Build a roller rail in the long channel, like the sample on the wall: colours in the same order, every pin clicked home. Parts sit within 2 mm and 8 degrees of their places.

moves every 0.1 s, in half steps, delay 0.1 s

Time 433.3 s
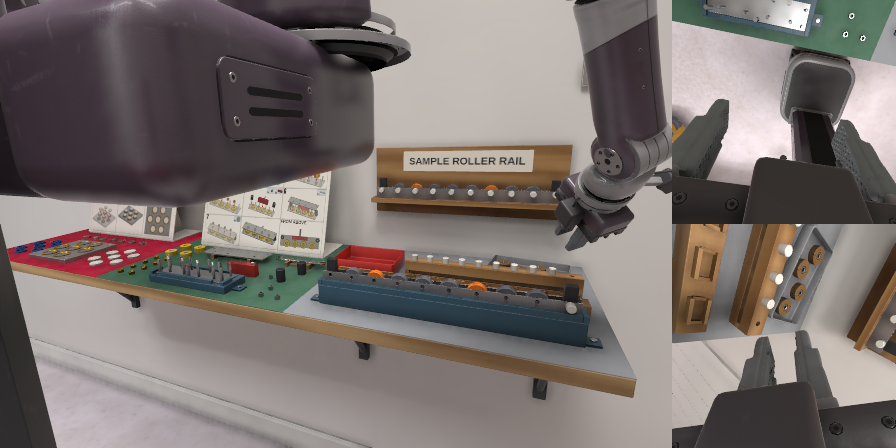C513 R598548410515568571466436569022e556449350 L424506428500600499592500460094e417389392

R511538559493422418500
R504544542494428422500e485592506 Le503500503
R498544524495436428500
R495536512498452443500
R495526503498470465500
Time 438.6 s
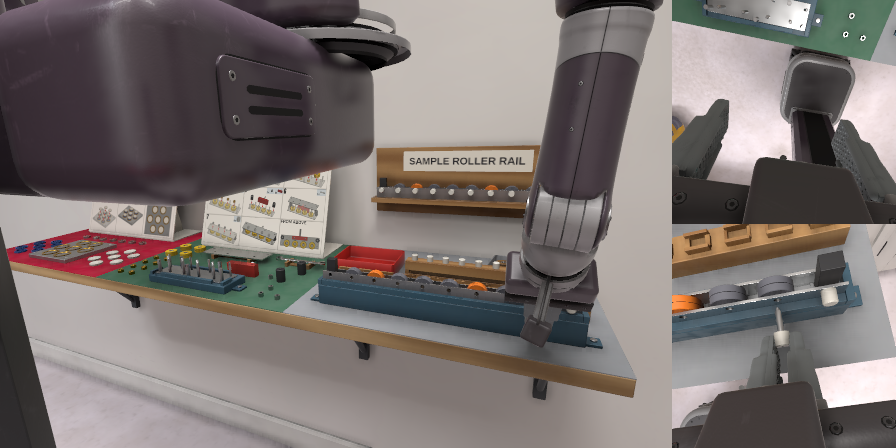C513 R570567375524578557592501460012e556453341 L424506427500600499592500460094e417389393

R506498515
R507498519
R509498520
R509498523
R511498525
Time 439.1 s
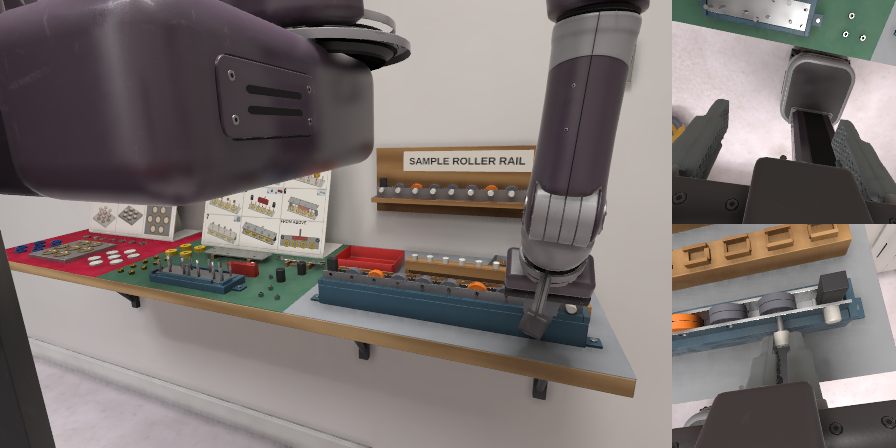C513 R572567379524579557591501459012e556453345 L424506427500600499592500460094e417389393

R510498522
R512498523501498498500
R512500523
hold
R504500508
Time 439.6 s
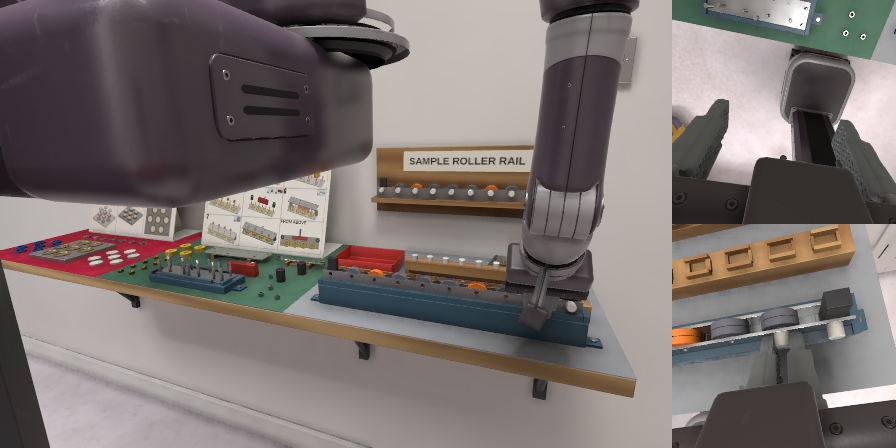C513 R573567382524579556591501459012e555452347 L423506427500600499591500460094e417389393

R502500501
R498500499
R498500496
hold
hold
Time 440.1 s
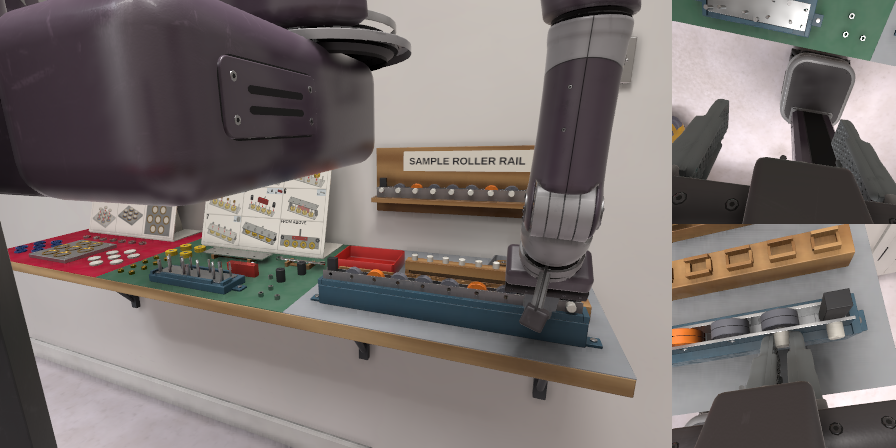C513 R573567382524579557592501460012e556453346 L424506428500600499592500460094e417389393

R497498497500500500510
hold
hold
hold
hold
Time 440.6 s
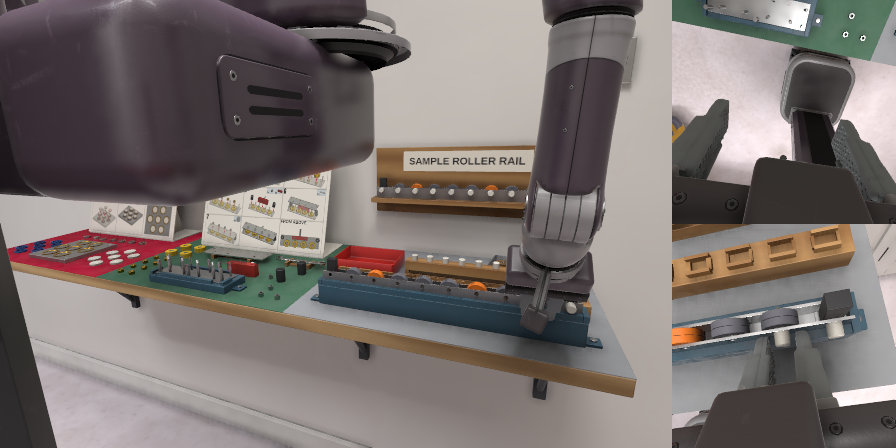C513 R573567382524579557592501460022e556453346 L424506428500600499592500460094e417389393

R498496496
R496494492
R495488488498498499500
R491482482498494496500
R491474480496482489500
R495466481494464476500
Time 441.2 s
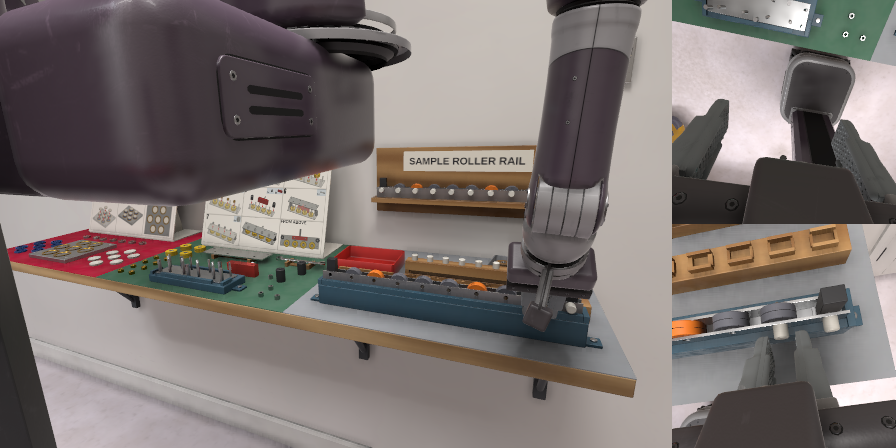C513 R572565379524579557592499462022e556450344 L424506428500600499592500460094e417389393

R507458498490444463500
R520454519487426450500
R532460545485416440500
R540470565486412436500
R544478578485410433500
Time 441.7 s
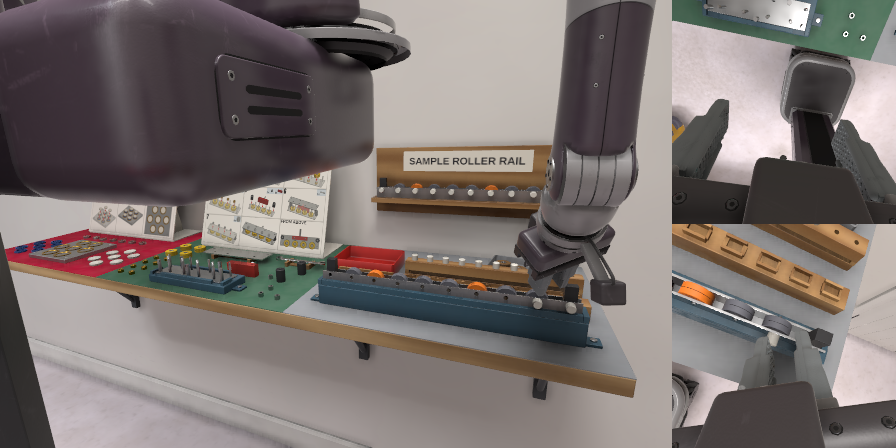C513 R576555382521576562591462516022e554443341 L424506427500600499592500460094e417389393

R545484587487412432500
R545490592489414429500
R541496591491414427500
R535502586492416425500
R530506577495418425500
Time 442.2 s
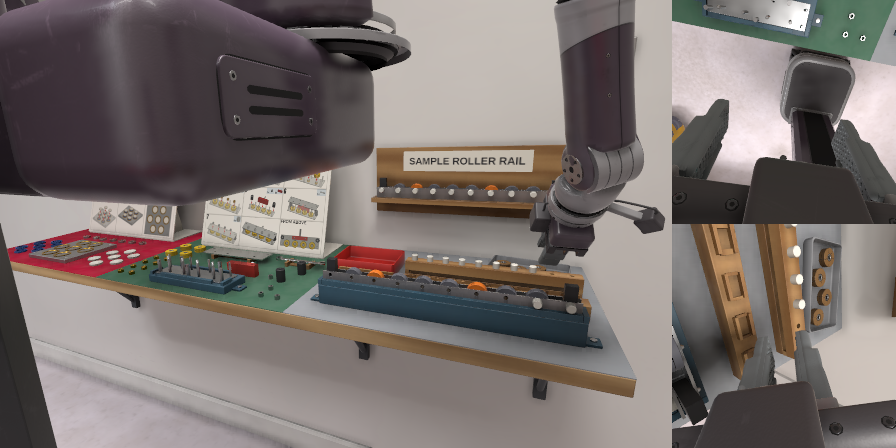C513 R586552403515572568524431568022e554448351 L424506428500600499592500460094e417389393

R523510566496418424500
R515516557496420421500
R507520545499422421500
R502522533500426422500
R496522520501436430500
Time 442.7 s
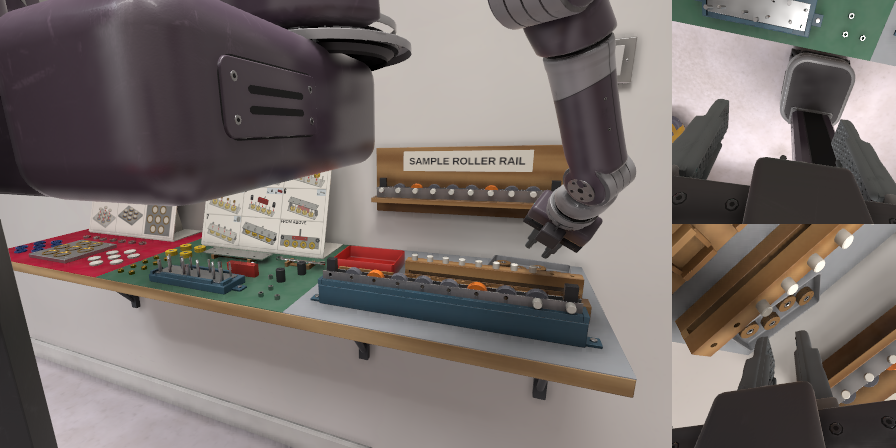C513 R593556423508565575421458545022e553463356 L424506427500600499592500460094e417389392

R494520510502450444500
R495516503501468464500
R494510501501482480500
hold
R497500497500500497500
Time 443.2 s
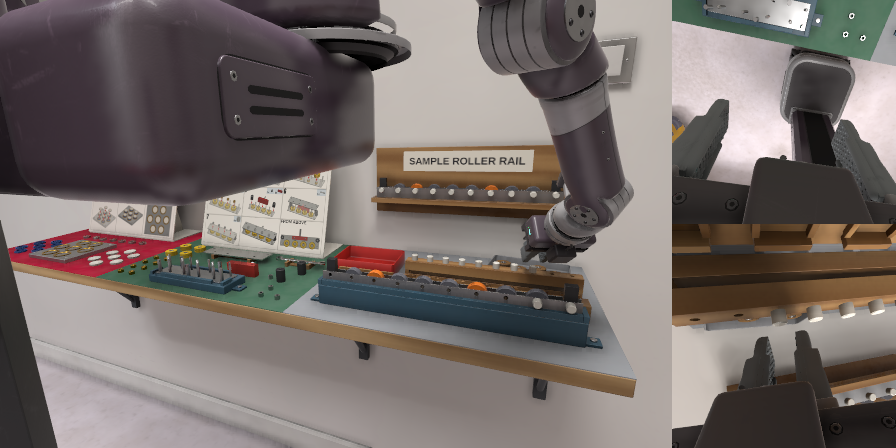C513 R592561426505562579400498507022e552474355 L424506427500600499592500460094e417389392

hold
hold
R498506499
R498514499
R498516499
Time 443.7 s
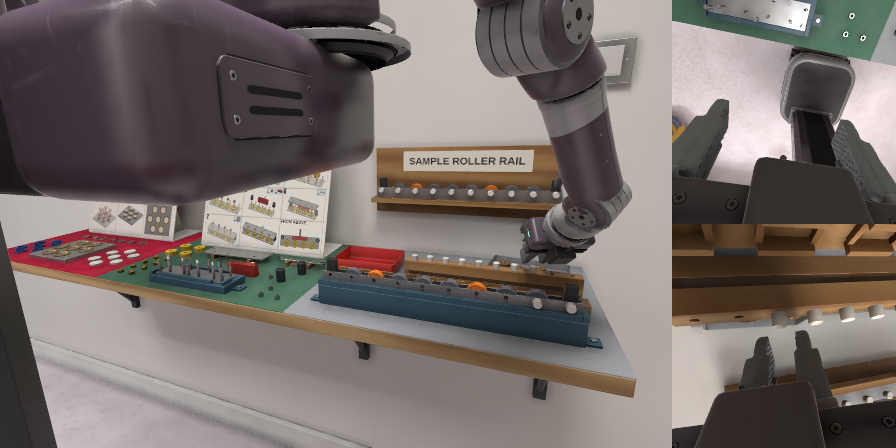C513 R592562426505562579400499507022e551475355 L424506427500600499592500460094e417389393

R498512499
R498506499
R498502499500500500478
hold
hold
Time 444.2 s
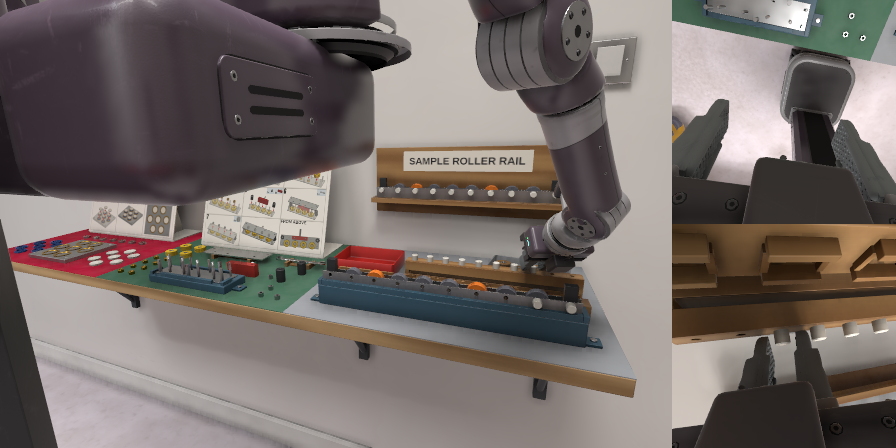C513 R592565426505562579400499507022e551478355 L424506427500600499592500460094e417389392

hold
hold
R498494499
R498486499
R498476499
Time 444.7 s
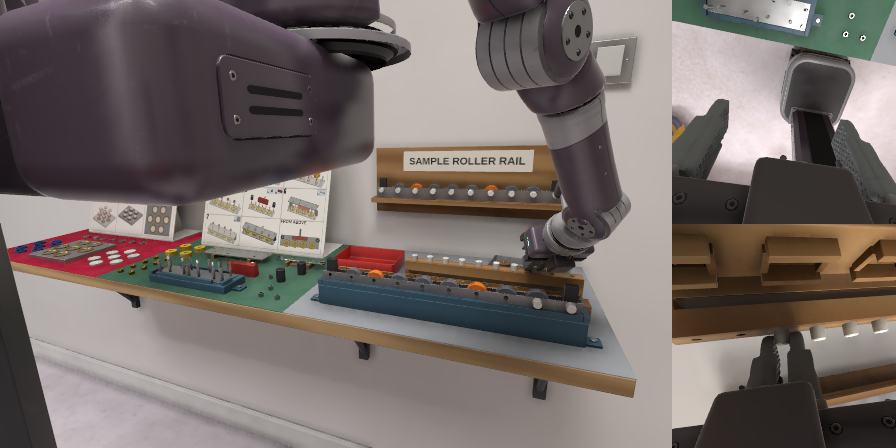C513 R592565426505562579400499507012e551478355 L424506427500600499592500460094e417389393

R497466500
R496452499
R495444496500500503500
R488448480501510514500
R477458462501524527500
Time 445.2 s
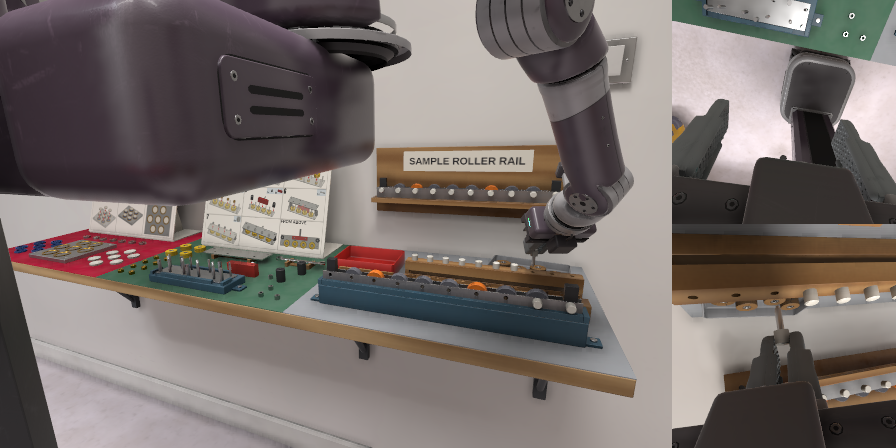C513 R592557426506562579400499508012e551468354 L424506427500600499592500460094e417389393

R471472450501542548500
R471484444500558565500
R469494440501570577500
R468500439501576579500
R467506436504580579500
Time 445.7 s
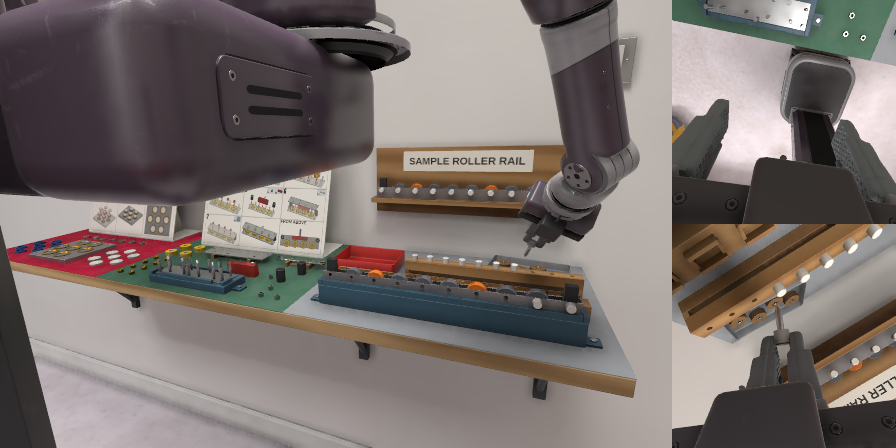C513 R586549413509565576423456547012e549453350 L424506427500600499592500460094e417389393

R466510435506582578500
R460514435507584579500
R459516434508584577500
R456520434509586573500e493492481
R454522436509588573500
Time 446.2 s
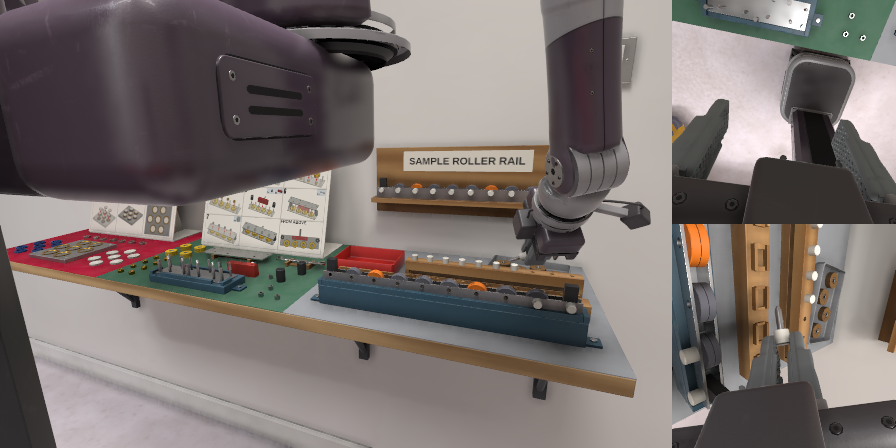C513 R578551398515570570507429570012e548446345 L424506427500600499592500460094e417389393

R449526439511588571500
R449528442513590568500
R453534450515590567500
R458538463516588565500
R469538482515580557500
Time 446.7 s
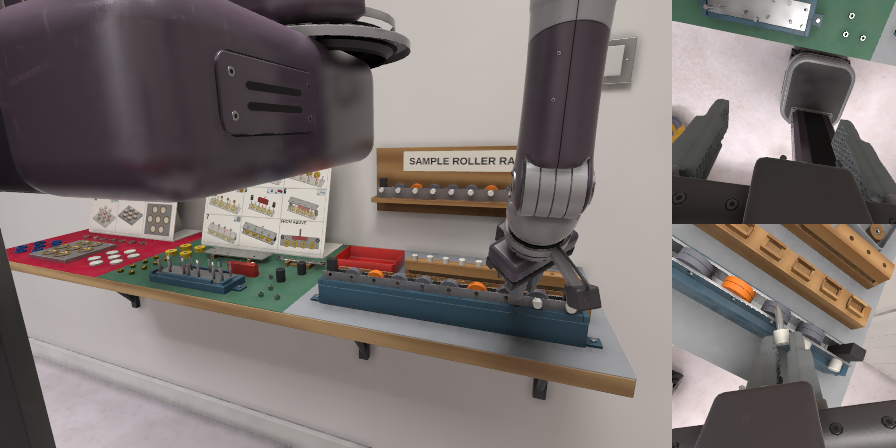C513 R566558382521575562588458521012e548446342 L424506428500600499592500460094e417388393

R481532497513566544500
R491522505508544528500
R496512505504526517500
R499504502
hold
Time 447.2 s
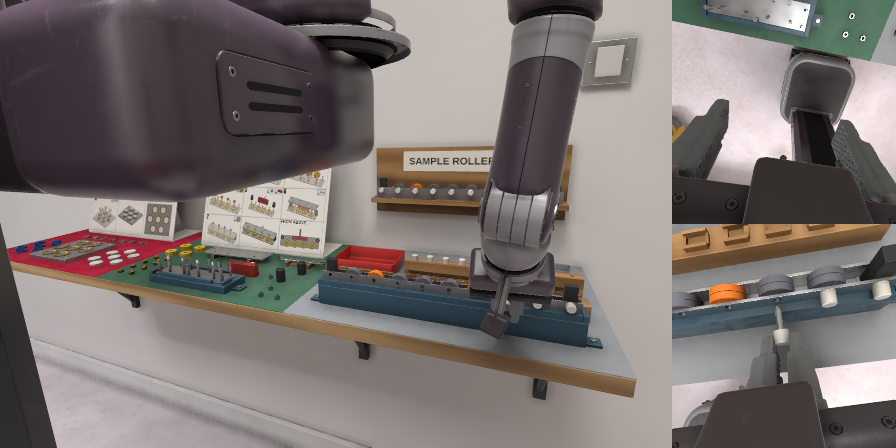C513 R560567379524579557592500461012e549452346 L424506428500600499592500460094e417388393

hold
hold
R499498502
R501498506
R504498511
R507498516
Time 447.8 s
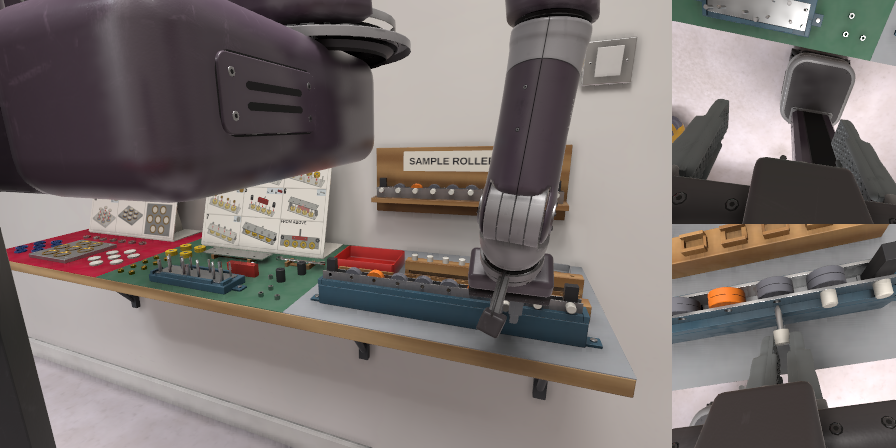C513 R560567380524579557592501460012e548453347 L424506427500600499592500460094e417388393

R509498520
R510498522
R511498525501500498500
R509498523
R511498525
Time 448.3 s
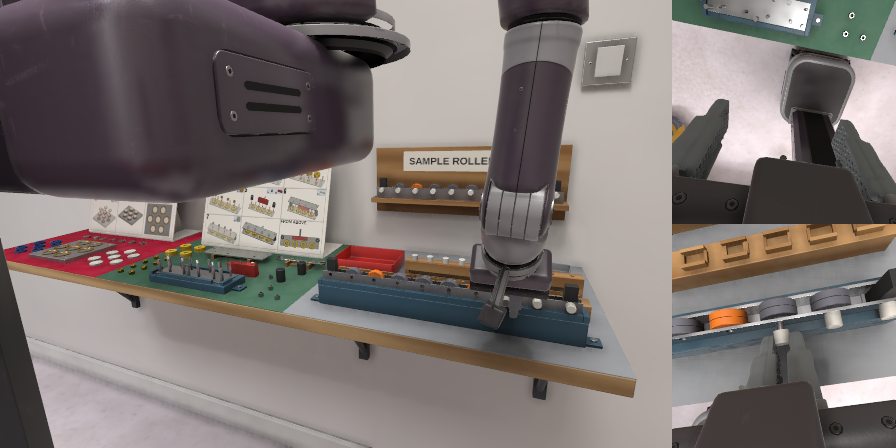C513 R562567384524579556591501460012e548452351 L424506427500600499591500460094e417388393

R512498526
R509498518
hold
R507498511
R503498505
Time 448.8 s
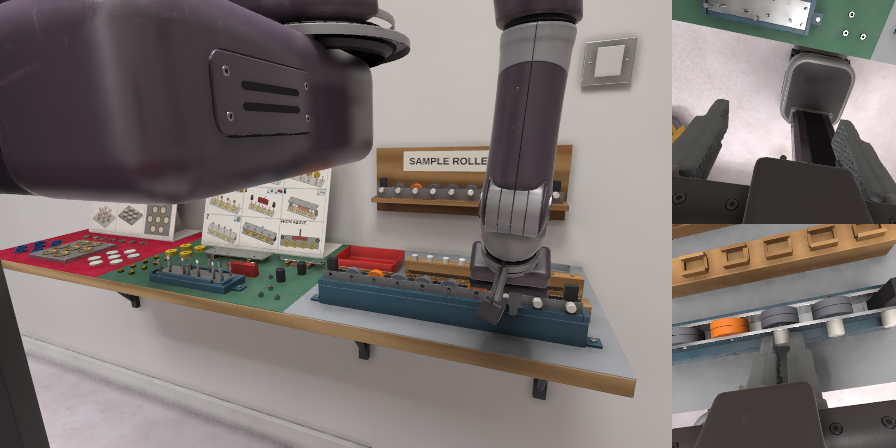C513 R563567386524580555591501459012e547452352 L423506427500600499591500460094e417388393

R502498501
R500498500
R500498500
hold
hold
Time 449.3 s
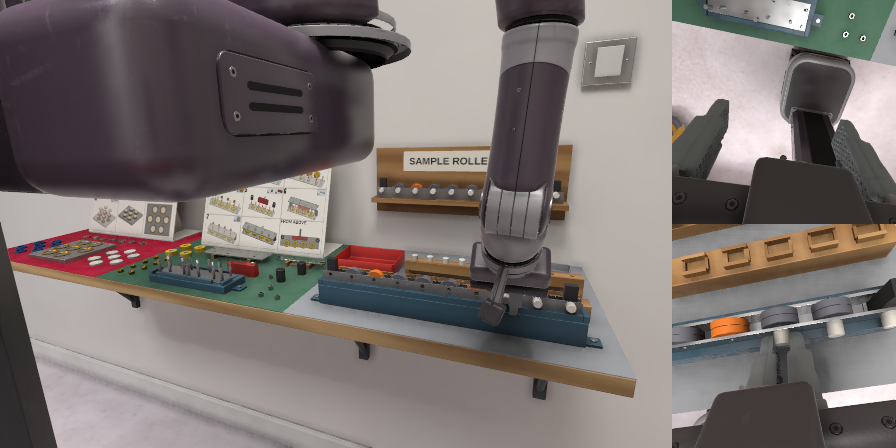C513 R563567386524579556592500460012e548452351 L424506428500600499592500460094e417388393

R500498500
R500498500500500500510
hold
hold
hold
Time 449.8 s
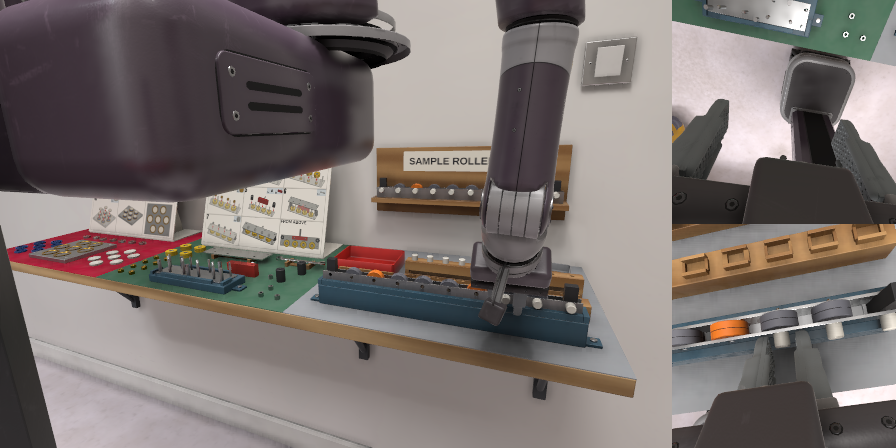C513 R563567386524579556592500460022e548452351 L424506428500600499592500460094e417388393

hold
R497496495
R495494493
R493490489501498498500
R494484485500494497500
R497476485496482489500
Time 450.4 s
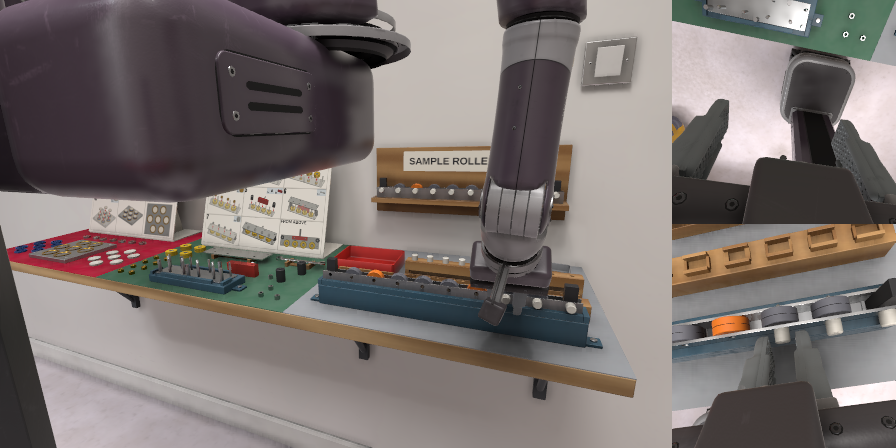C513 R562566385524579557592500460022e548452350 L424506428500600499592500460094e417388393

R502470491494464476500
R515468510490440463500
R528470529485422449500
R538474548486414442500
R542480559487412437500
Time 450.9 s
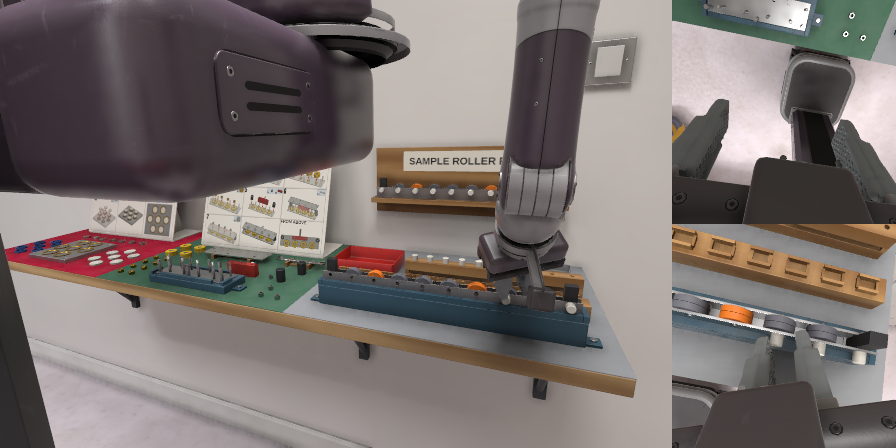C513 R565559386521577561596472502022e548446347 L424506427500600499592500460094e417388393

R546484570488410433500
R547486578490410431500
R544490581492412431500
R540492580494414430500
R535496576495416428500
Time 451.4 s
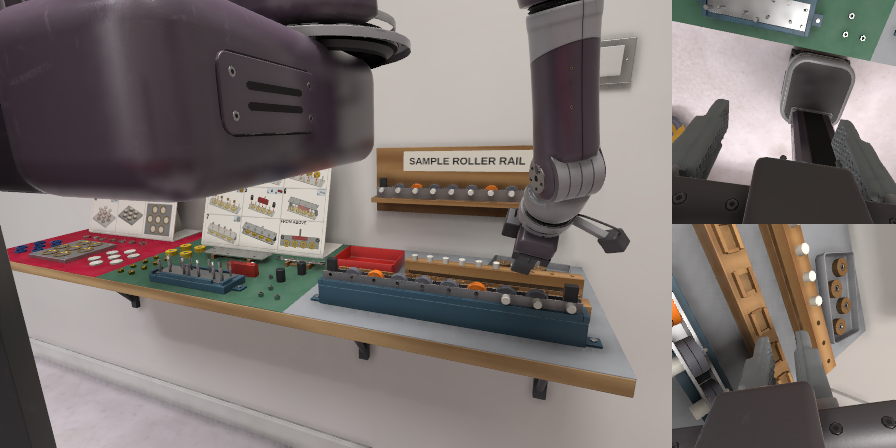C513 R577556406513572568533432566022e549449352 L424506428500600499592500460094e417388393

R529500568498416428500
R522504560500418425500
R516506553502418423500
R508508543503420422500
R502512533504424423500
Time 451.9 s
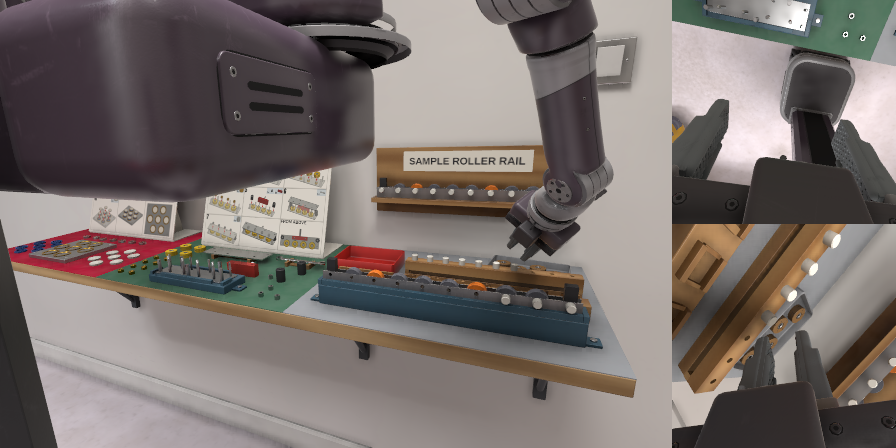C513 R584557423505567574443442558022e550461357 L424506428500600499592500460094e417388393

R496516520506432430500
R495516512507444441500
R495512503505462460500
R496506499504480477500
R496502499
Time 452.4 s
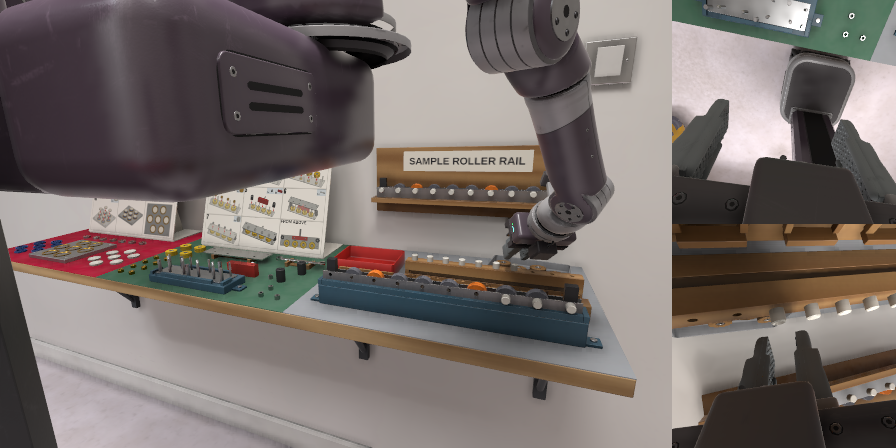C513 R585561430498562578400495502022e549473357 L424506427500600499592500460094e417388393

R497500500501498498500
R498498499500500500500
hold
hold
R498506499
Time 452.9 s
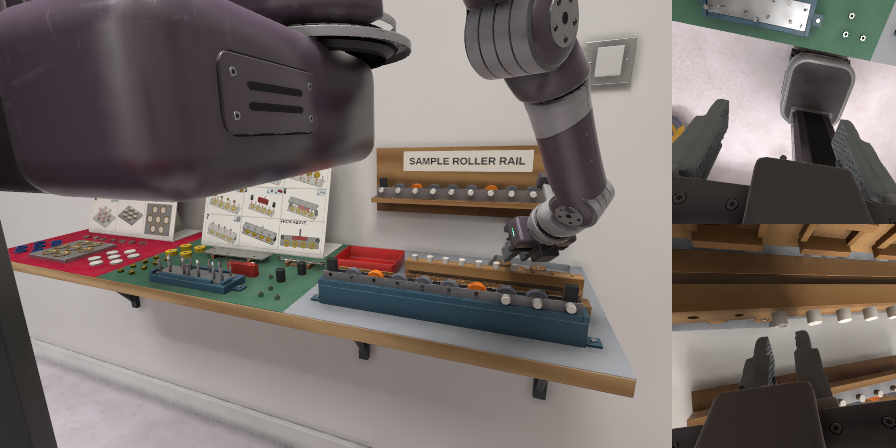C513 R584562430498561579400499498022e549474356 L424506428500600499592500460094e417388393

R497514497
R497516497
R500512500
R498508499
R498502499500500500478
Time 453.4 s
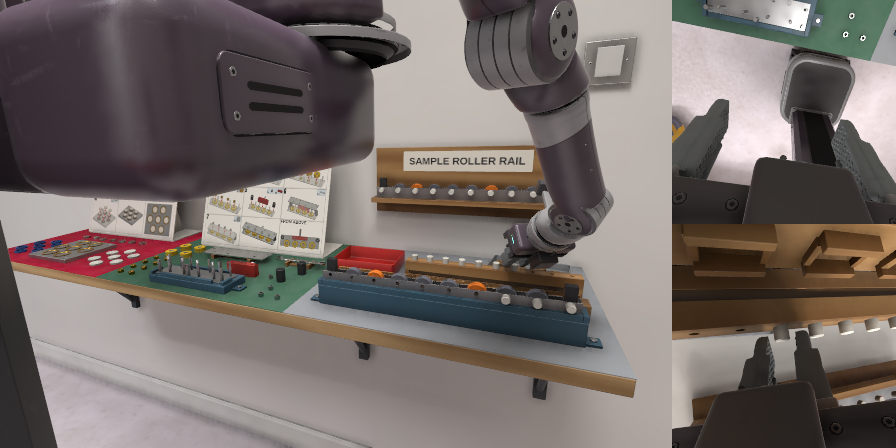C513 R584565430498561579400499498022e549478356 L424506428500600499592500460094e417388393

hold
hold
hold
hold
R498492499
R498486499
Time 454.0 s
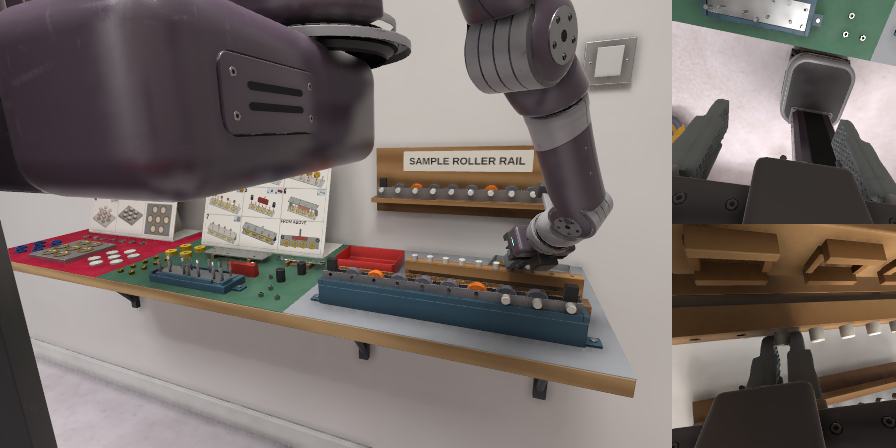C513 R584565430498561579400499498011e549478356 L424506427500600499592500460094e417388393

R498476499
R498466499
R497452497
R494444495500502503500
R485448480498514514500
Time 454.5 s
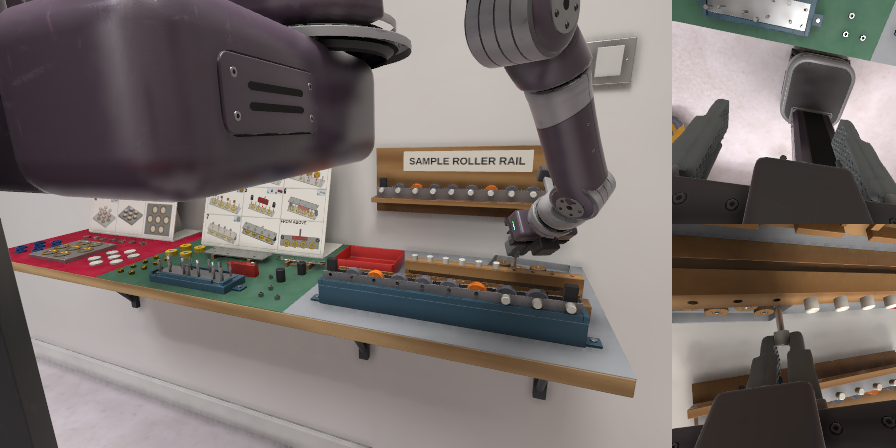C513 R584557429498561579400499499011e548471356 L424506428500600499592500460094e417388393

R475458464497528529500
R470472452497546550500
R467486446496562567500
R467496443496572577500
R466500441497578581500
